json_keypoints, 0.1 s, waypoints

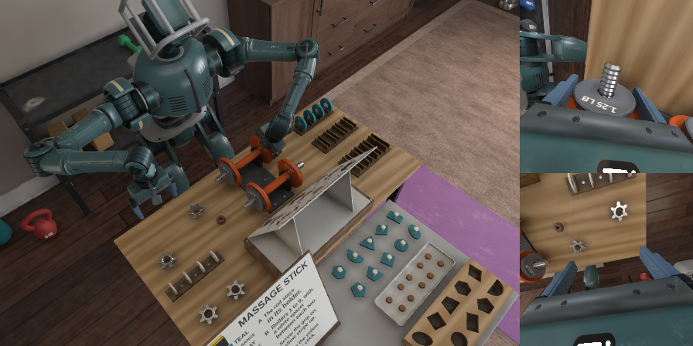R 390 -335 248, -2 -1 -100, 0 -100 1, 110. L 335 156 74, -42 0 -91, 91 0 -42, 96. Base. Camera 1085 -508 1216, -46 39 -79, 67 74 -3
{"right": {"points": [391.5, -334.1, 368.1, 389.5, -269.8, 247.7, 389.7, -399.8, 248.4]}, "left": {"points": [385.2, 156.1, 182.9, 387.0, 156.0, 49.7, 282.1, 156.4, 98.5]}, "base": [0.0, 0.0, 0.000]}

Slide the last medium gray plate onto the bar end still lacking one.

{"right": {"points": [389.2, -336.0, 367.4, 389.1, -270.8, 247.5, 389.1, -400.8, 247.3]}, "left": {"points": [384.8, 155.1, 183.7, 392.0, 154.1, 48.4, 277.5, 155.2, 100.9]}, "base": [0.4, -0.8, 0.000]}
